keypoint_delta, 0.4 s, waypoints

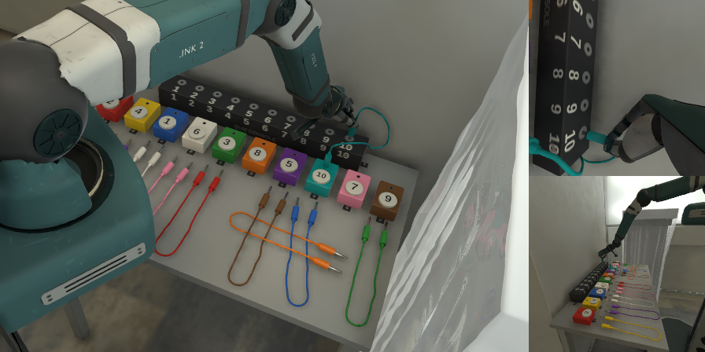R 281 813 910, 71 71 5, -6 0 100, 0, tips 16 37 124, 17 53 126, 6 44 71. Base. Camera 1653, 7 75 66, 100 -9 0

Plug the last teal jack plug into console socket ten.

R500513499501501500501501500t501513496i502484494m500500496 B500500500
